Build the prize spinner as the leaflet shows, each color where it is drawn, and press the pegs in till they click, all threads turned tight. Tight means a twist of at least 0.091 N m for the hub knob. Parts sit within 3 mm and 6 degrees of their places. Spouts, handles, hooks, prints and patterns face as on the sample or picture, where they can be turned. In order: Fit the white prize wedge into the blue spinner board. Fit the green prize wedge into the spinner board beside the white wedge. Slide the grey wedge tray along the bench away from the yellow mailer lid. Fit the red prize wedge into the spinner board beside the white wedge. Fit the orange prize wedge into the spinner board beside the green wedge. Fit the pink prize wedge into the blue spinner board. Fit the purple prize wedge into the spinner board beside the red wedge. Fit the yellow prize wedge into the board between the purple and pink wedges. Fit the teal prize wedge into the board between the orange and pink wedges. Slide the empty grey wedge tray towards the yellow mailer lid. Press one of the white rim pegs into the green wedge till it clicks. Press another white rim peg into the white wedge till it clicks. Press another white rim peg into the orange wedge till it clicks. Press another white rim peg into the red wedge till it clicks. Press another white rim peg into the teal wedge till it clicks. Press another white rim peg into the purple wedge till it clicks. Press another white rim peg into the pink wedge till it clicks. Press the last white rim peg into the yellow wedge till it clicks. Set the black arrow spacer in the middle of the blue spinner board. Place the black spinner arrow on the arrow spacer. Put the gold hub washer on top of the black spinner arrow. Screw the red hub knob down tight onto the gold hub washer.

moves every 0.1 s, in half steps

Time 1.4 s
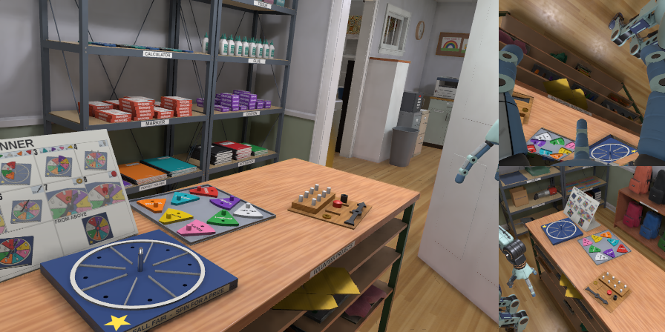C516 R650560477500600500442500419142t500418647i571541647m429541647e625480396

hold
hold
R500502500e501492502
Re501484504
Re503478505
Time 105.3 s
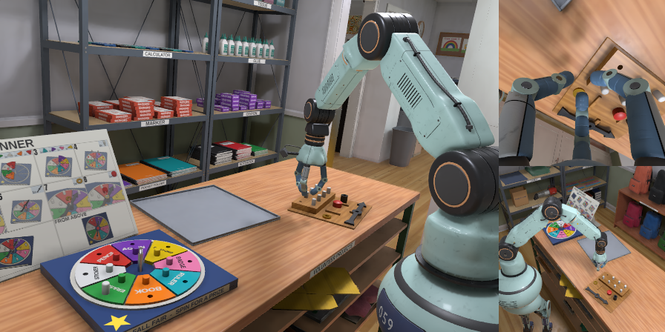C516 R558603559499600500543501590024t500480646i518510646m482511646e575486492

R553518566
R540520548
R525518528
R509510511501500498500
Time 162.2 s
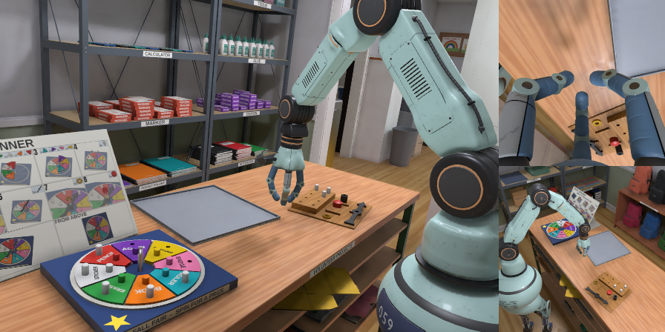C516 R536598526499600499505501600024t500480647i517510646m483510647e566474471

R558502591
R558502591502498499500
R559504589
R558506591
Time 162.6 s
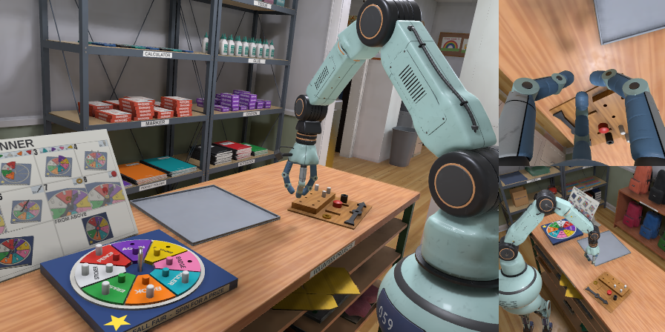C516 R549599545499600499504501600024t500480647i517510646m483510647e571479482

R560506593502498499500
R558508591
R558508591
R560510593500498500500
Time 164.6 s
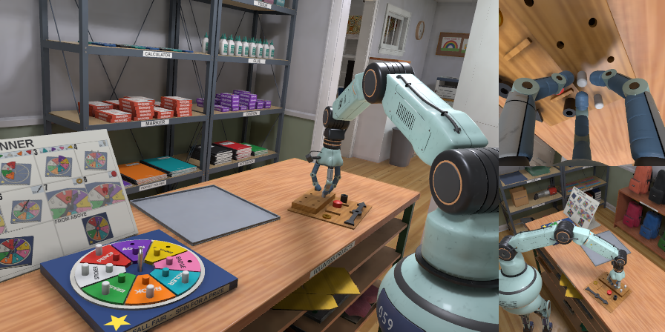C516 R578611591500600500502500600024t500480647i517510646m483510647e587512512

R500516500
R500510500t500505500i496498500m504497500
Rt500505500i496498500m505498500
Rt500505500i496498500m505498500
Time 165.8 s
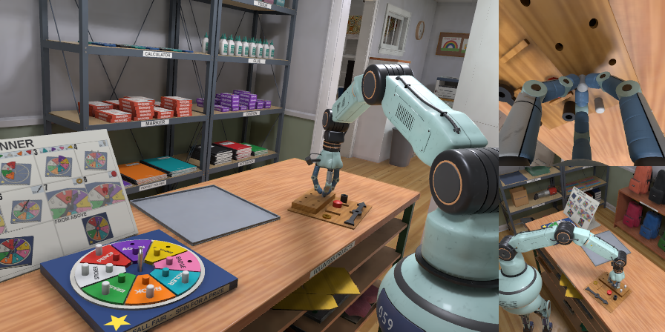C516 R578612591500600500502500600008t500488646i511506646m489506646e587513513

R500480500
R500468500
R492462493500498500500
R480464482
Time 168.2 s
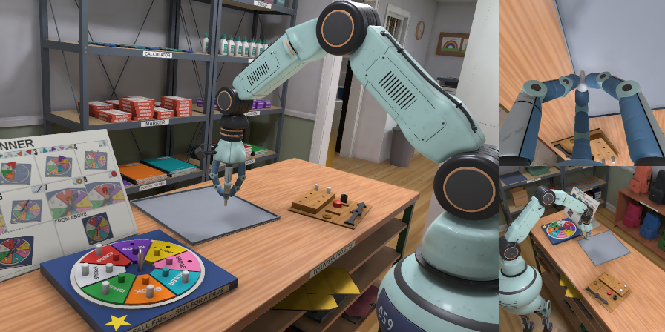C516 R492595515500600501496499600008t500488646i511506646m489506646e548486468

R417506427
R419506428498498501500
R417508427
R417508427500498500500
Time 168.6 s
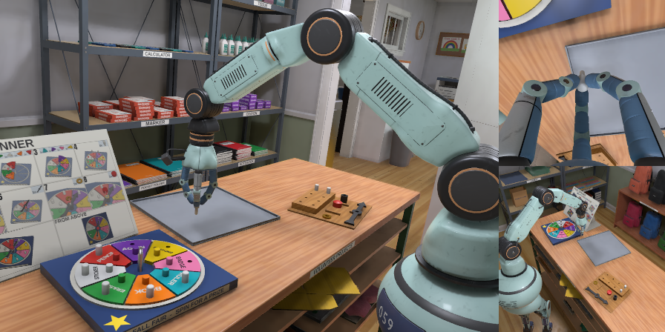C516 R474597499500600500495500600008t500488646i511506646m489506646e539491461

R419510428
R417512427499498502500
R417512427
R419512428499498502500
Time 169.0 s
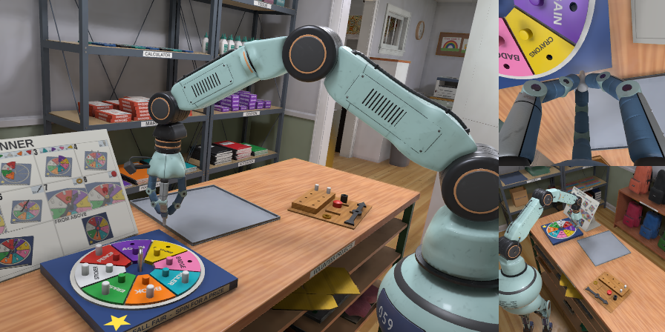C516 R456599484500600500494500600008t500488646i511506646m489506646e530499454

R424516433
R432520440
R453520456
R472518475
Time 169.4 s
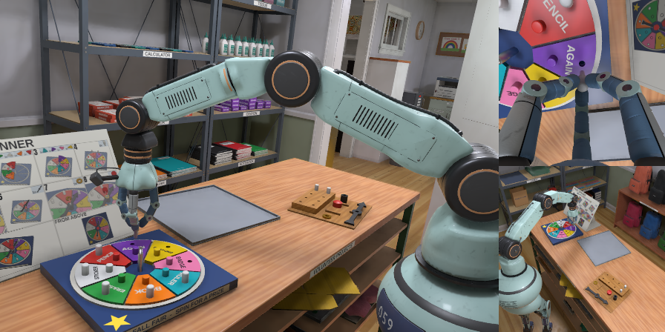C516 R443603472500600500493500600008t500488646i511506646m489506646e522511449

R486512490
hold
R500502500500498500500
hold
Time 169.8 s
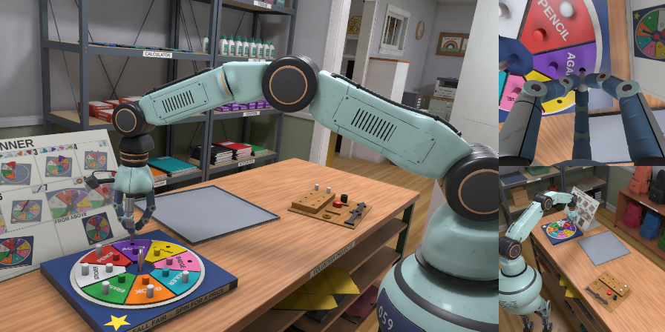C516 R442604471500600500492500600008t500488646i511506646m489506646e521513448

hold
R502504501
R502508501499500502500
R502512501
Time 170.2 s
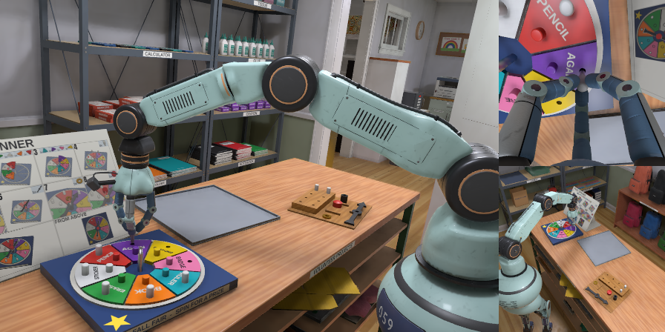C516 R442606472499600500492500600008t500488646i511506646m489506646e521513448

R502514501
R502516501
R500518500
R500520500
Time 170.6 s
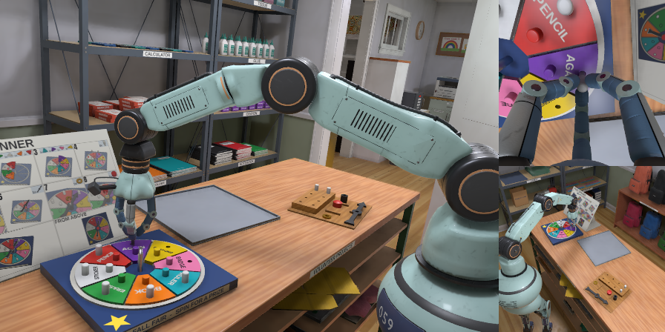C516 R442608472499600500492500600008t500489646i511506646m490506646e521514448

R500526500
R500530500
R500528500
R500534500
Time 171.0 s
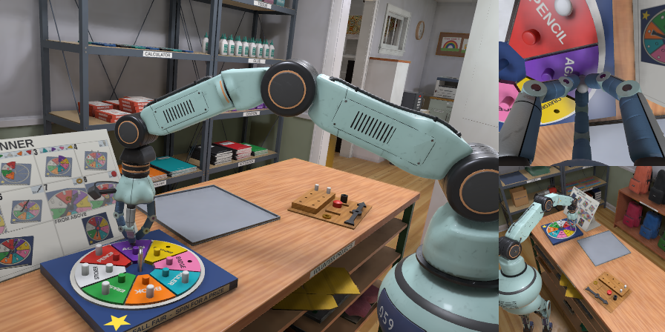C516 R442611472498600500492500600008t500489646i511506645m490506646e520516449

R500538500
R500538500
R500528500
R502518501
R502508501
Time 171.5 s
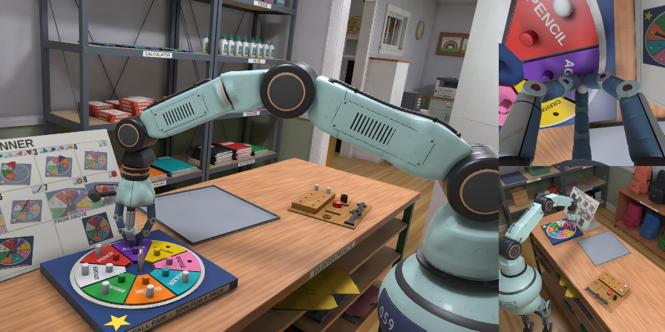C516 R442612472498600500492500600008t500489646i511506645m490506645e520516449

R500500500
R500496500
R502496501
R502496501
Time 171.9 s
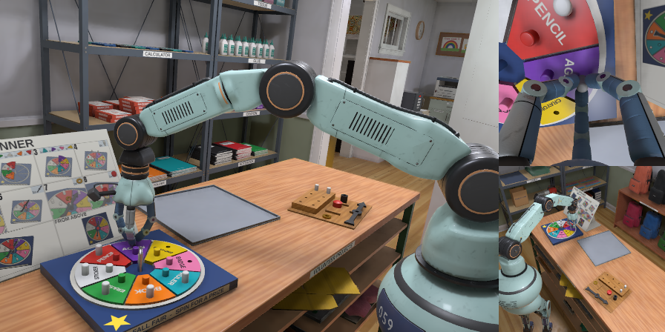C516 R442612472499600500492500600008t500488646i511506646m490506646e520516449

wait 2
Rt500507496i491495495m509495495
R500496500t500500499i499500500m501500500
Rt500498500i502501500m498501500
Rt500496500i503502500m497502500
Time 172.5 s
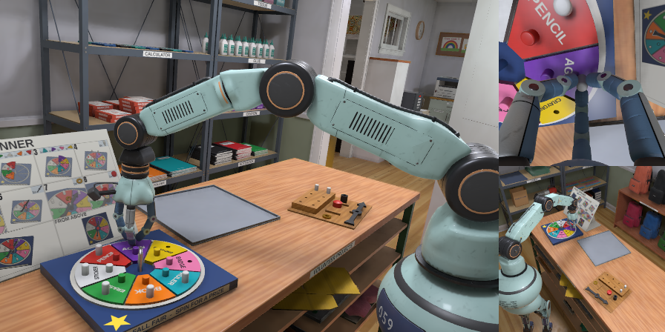C516 R442611472499600500492500600012t500486646i513507646m488507646e520516449

Rt500494500i505503500m495503500
Rt500494500i505503500m495503500
Ri503502500
hold
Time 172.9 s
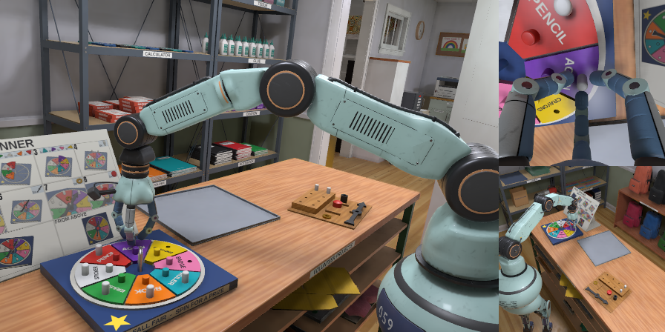C516 R442611472499600500492500600024t500480646i517510646m483509646e520516449

R502496501
R505486504
R514476515
R530468532502498501500
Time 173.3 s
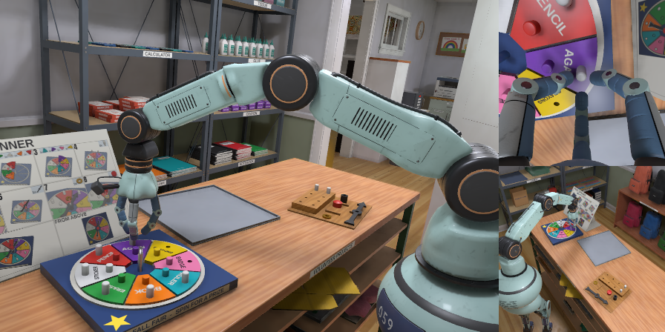C516 R445607474499600500492500600024t500479646i517510646m482510646e521513449

R548468550
R563476567500496500500
R575486577501496498500
R578490580502496499500
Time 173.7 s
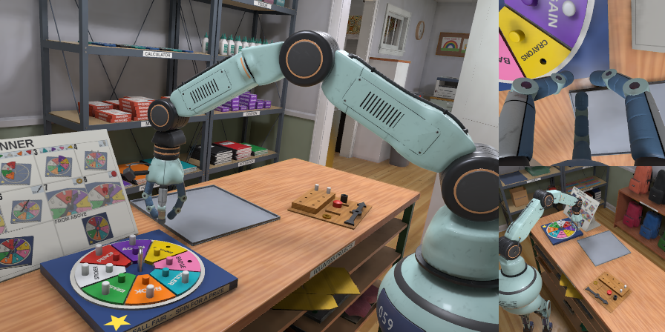C516 R459603488499600501489499599024t500479646i517510646m482510646e529501455

R578490582502496499500
R578490582502496499500
R576492579502496499500
R576492579502494501500
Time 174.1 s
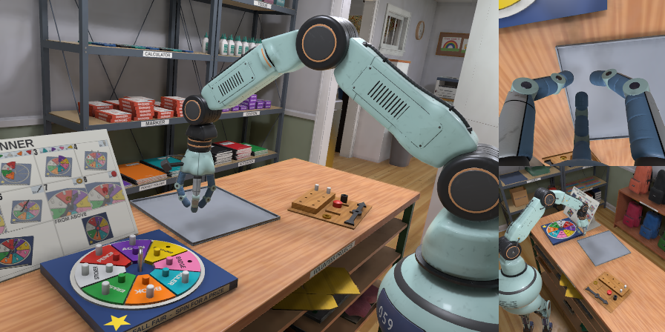C516 R476601506498600502486497599024t500479646i517510646m482510646e537494462

R576492579
R578490582502496499500
R580492582502496499500
R578494582502496499500
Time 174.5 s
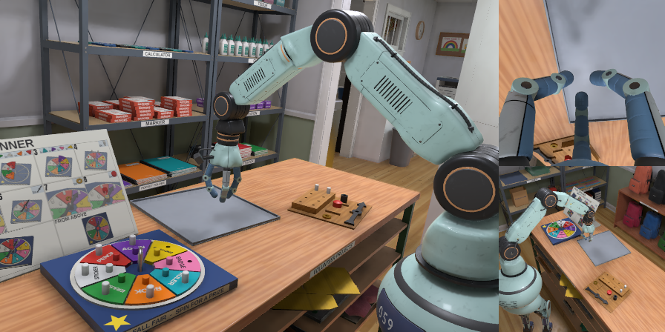C516 R493599524498600503483496598024t500479646i517510646m482510646e546489470

R578496580502496499500
R578496580502496499500
R578496582502496499500
R576498579502496499500
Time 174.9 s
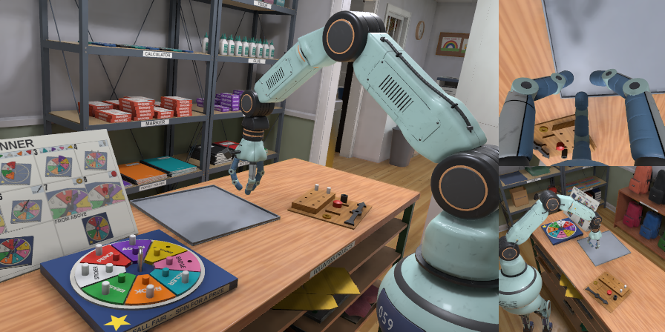C516 R510598541498600504480495598024t500479646i517510646m482510646e554489479

R576500579502496499500
R578500580502494499500
R578502580
R578504582502496499500
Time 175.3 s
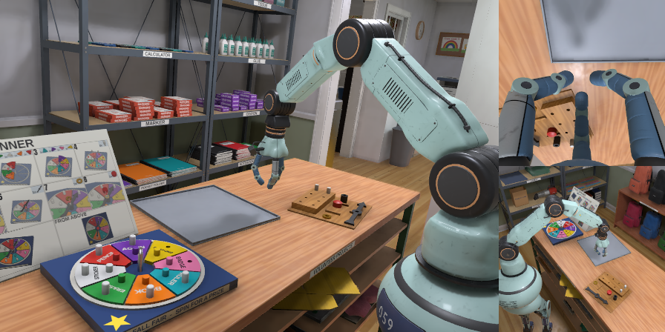C516 R527598558498600505476494597024t500479646i517510646m482510646e561491488

R576504581502496499500
R578504580502496501500
R580506581502496501500
R578508580502494499500
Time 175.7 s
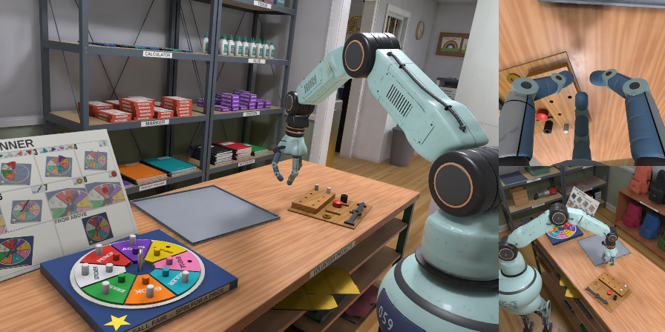C516 R544599576498600506473494596024t500479646i517510646m482510646e570497498

R578510582
R576510579502496499500
R578512580504496499500
R578512580504496499500
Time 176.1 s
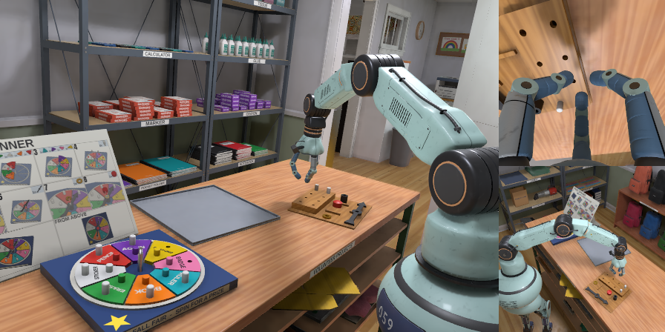C516 R561602593498600508470492595024t500479646i517510646m482510646e579508508

R572514574502496501500
R563518567502496501500
R548520550502496499500
R529518530
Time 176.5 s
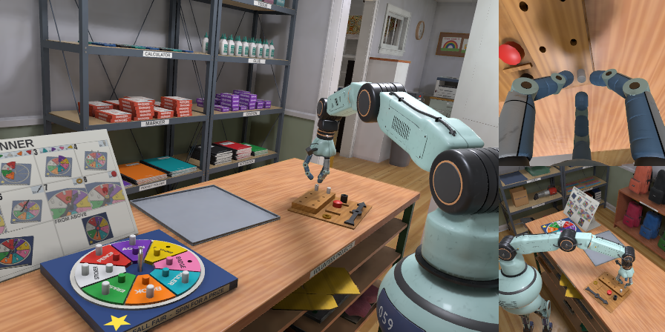C516 R573605606498600508467492594024t500479646i517510646m482510646e587525516

R511512512
hold
R499502502
hold
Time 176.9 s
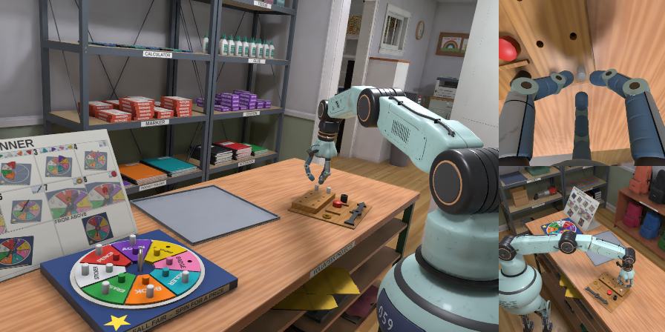C516 R574606607499600509467491594024t500479646i517510646m482510646e588528517

R500500500
R500502500
R500506500
R499512502
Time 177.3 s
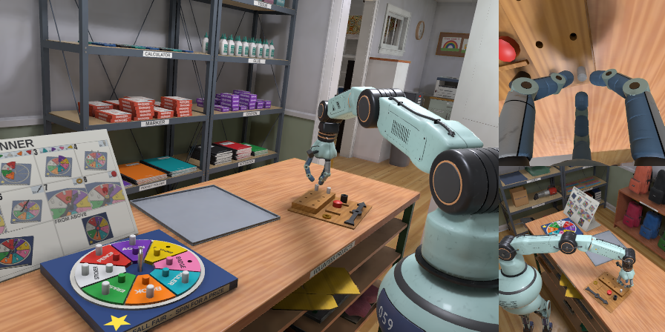C516 R574607607499600509467491594024t500479646i517510646m482510646e588529517

R499516504
R499520504
R499522502
R500518500t500505500i497498500m504498500
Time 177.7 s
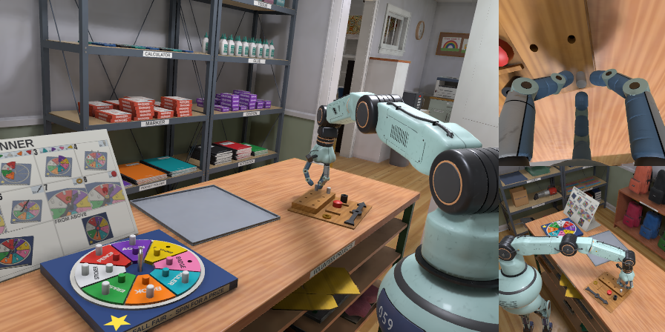C516 R574612607499600509467492594024t500480646i517510646m482510646e588533518

R500512500
Ri496498500
Rt500505500i496498500m504498500
Rt500504500i496498500m504498500
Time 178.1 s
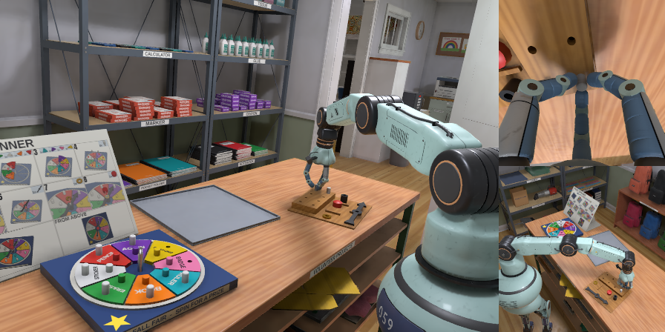C516 R574613607499600509467491594013t500486646i513508646m487507646e588533518

Rt500505500i496498500m504498500
Rt500499500i496498500m501500500
R500502500t500505497i494496496m507496496
Rt500511494i487493492m514492492
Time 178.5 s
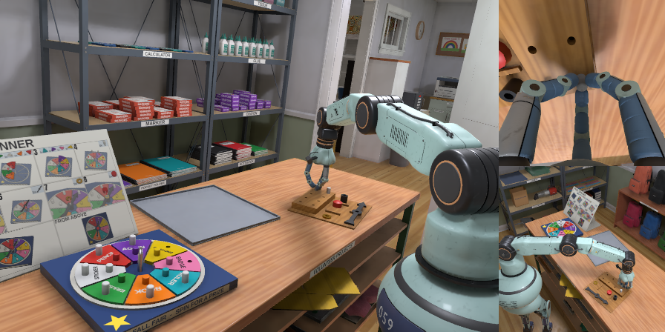C516 R574613607499600509467491594010t500487646i511506646m488506646e588533518

Rt500516492i483490488m519489488
hold
hold
R502500501
hold
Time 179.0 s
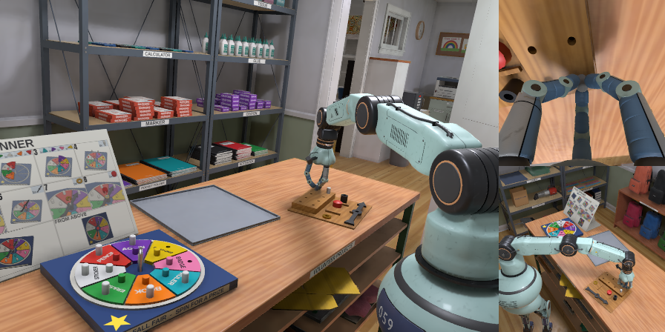C516 R574613607499600509467491594008t500489646i511506646m489506646e588533518

R500500500
hold
hold
R500494500
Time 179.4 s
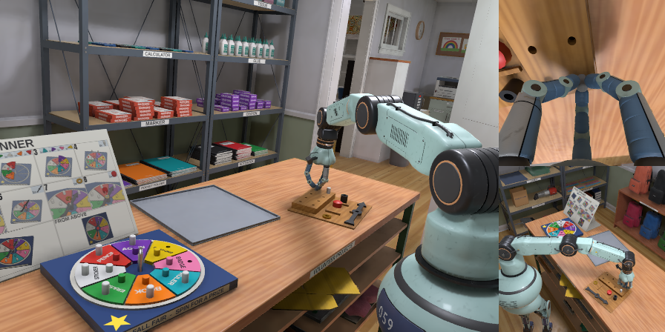C516 R574613607499600509467491594008t500489646i511506646m489506646e588533518

R500486500
R500474500
R499466498
R491464487
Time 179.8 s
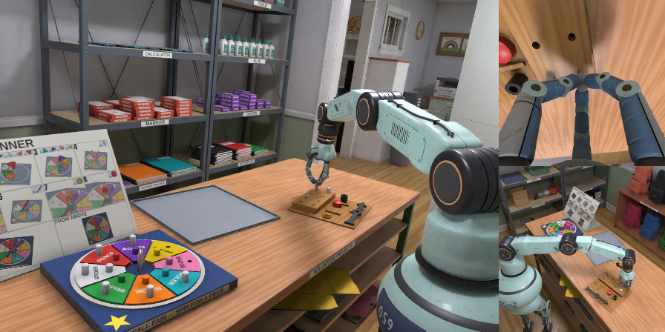C516 R574608607499600509467491594008t500489646i511506646m489506646e588530517

R481464471
R466468446
R454476425500498500500
R446482415
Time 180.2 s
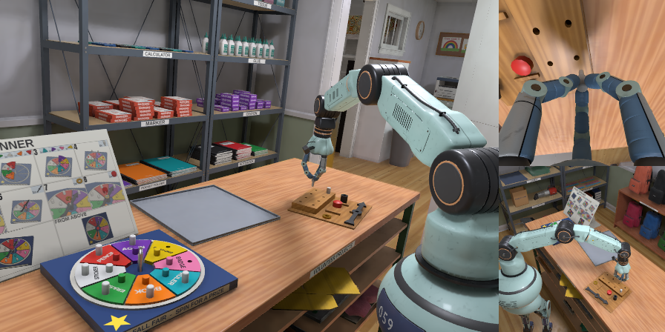C516 R567601597498600509466491594008t500489646i511506646m489506646e583511510

R444484410
R442486407498498499500
R442488409
R440488409496498501500
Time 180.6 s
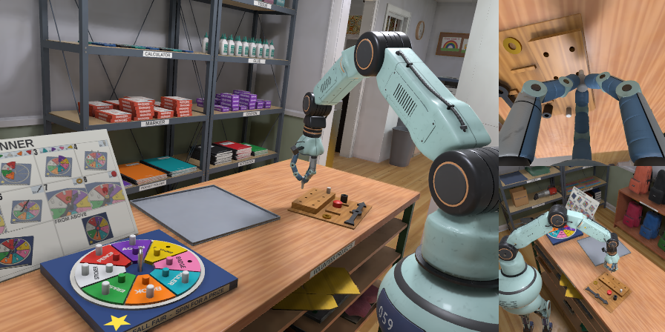C516 R555598577499600509465491593008t500489646i511506646m489506646e576494498

R442490409
R444492410
R442492409
R440492407498498499500
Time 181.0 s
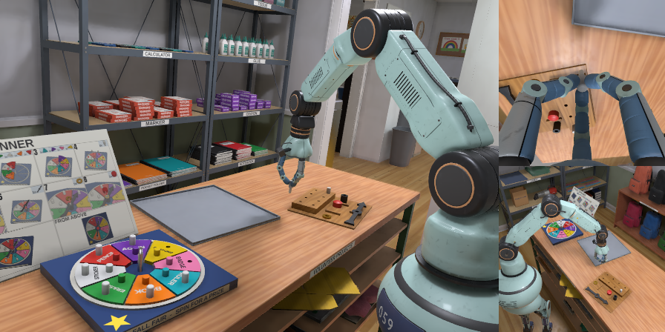C516 R542596557498600508465492593008t500489646i511506646m489506646e570484486

R442494407
R442496407
R442496409498498501500
R442498409
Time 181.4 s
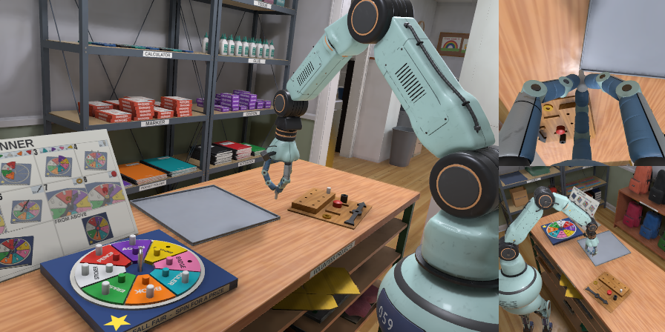C516 R529595537498600508464492593008t500489646i511506646m489506646e564478475

R442500409
R440500407498498499500
R442500409
R442502407
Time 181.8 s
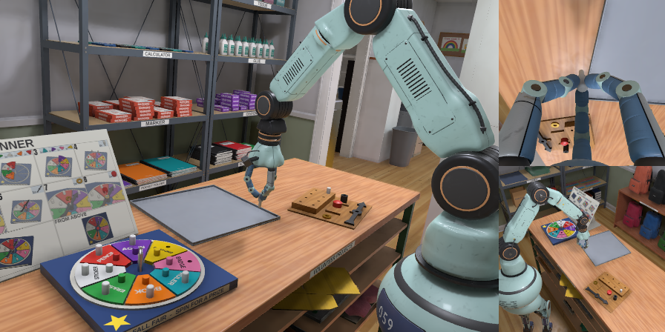C516 R516595517498600507462492592008t500489646i511506646m489506646e559475464

R442504407498498501500
R442506409
R442508409
R442508409499498502500
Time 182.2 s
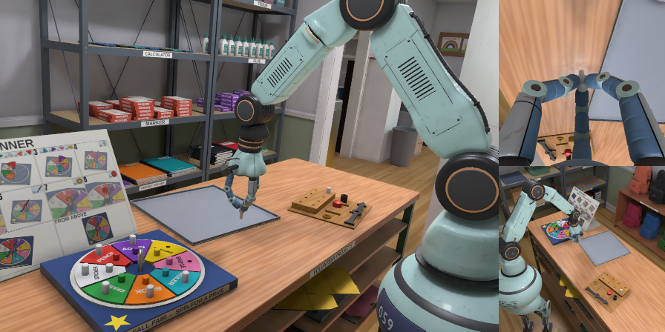C516 R504597497498600507462493592008t500489646i511506646m489506646e554474455

R442508409
R442510407498498499500
R442512409498498499500
R442514409
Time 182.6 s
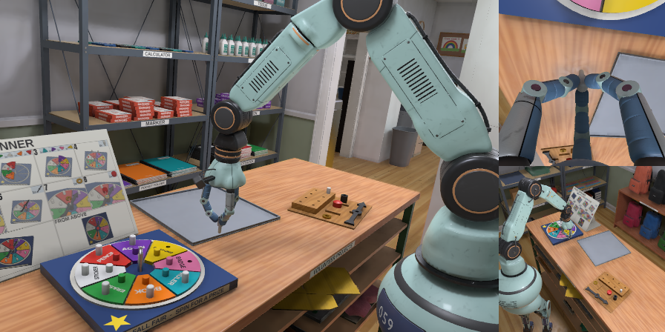C516 R491599478498600507460493592008t500489646i511506646m489506646e548476446

R444514410498498501500
R451516420
R458520433t500513493m517489488
R473518458
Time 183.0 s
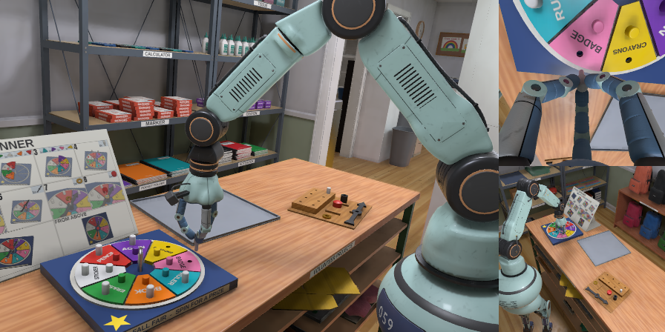C516 R480602460498600506460493591008t500489646i511506646m489506646e541480439

R487516479
R496508493
hold
hold
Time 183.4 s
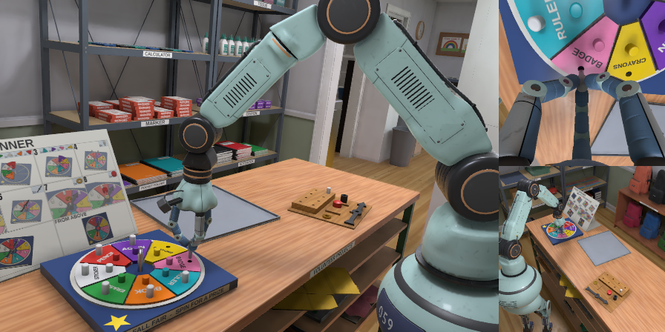C516 R478604457498600506460494591008t500488646i511506646m489506646e539481438

hold
R500504500
R500508500499498498500
R498512499
R498514499
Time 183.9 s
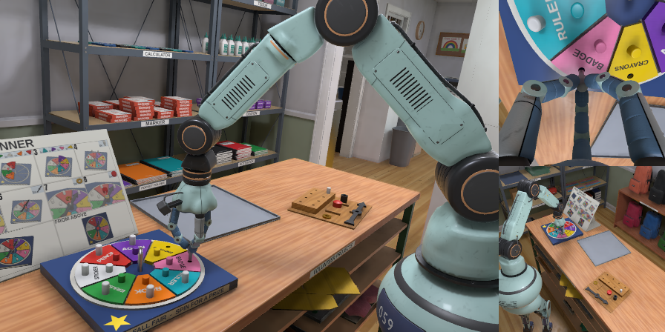C516 R478606457499600505459495591008t500488646i511506646m489506646e538483438

R500516500
R500518500
R500520500
R500524500
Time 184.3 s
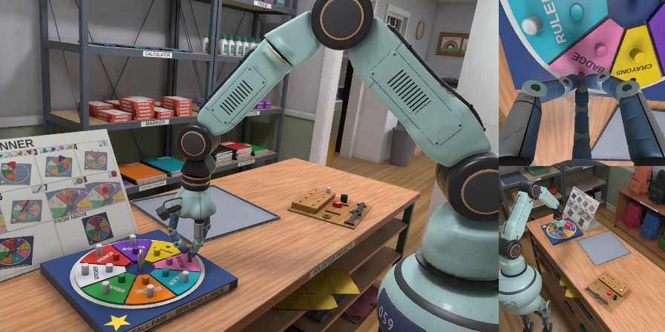C516 R478609457499600505459495591008t500488646i510506645m489506646e537484439

R500526500
R500528500i485490490m517489489
R502534501i484490490m517490490
R502536501
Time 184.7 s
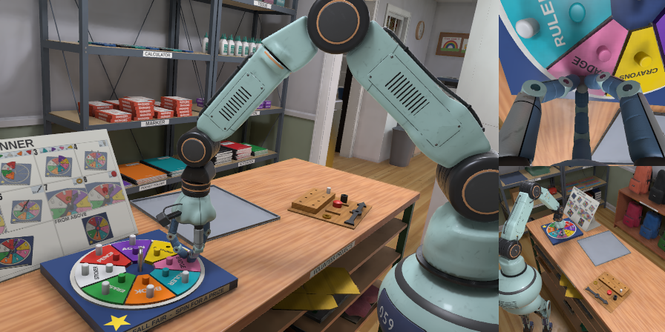C516 R478612457498600505459494591007t500489645i510506645m489506645e535486439

R500528500
R500526500
R500518500
R500508500
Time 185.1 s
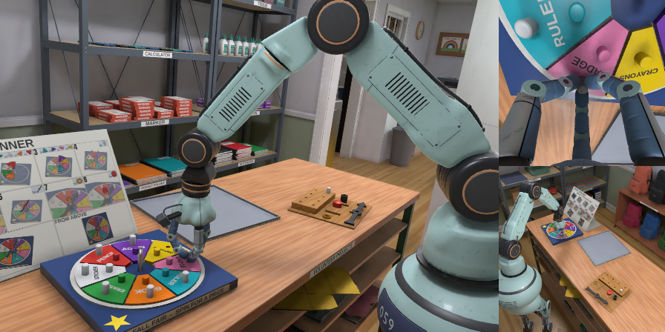C516 R478612457498600505459494591007t500489645i510506645m489506645e535486439

R500500500
R500496500
R500496500
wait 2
Rt500507496i491495495m509495495
Rt500501500i499500500m501500500
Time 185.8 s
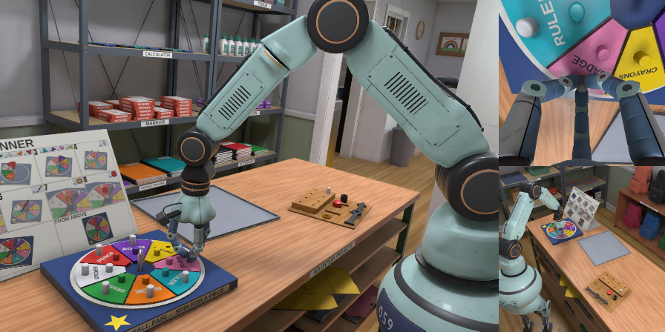C516 R478611457499600505459495591008t500488646i511506645m489506646e536485439

Rt500498500i502501500m498501500
Rt500496500i504502500m497502500
Rt500494500i505503500m495503500
Rt500494500i506503500m495503500
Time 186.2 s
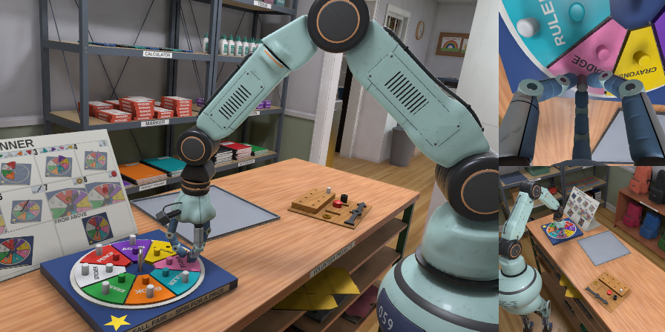C516 R478611457499600505459495591016t500484646i514508646m486508646e536485439

Ri504502500
Ri502501500m498501500
R501496502
R503488503
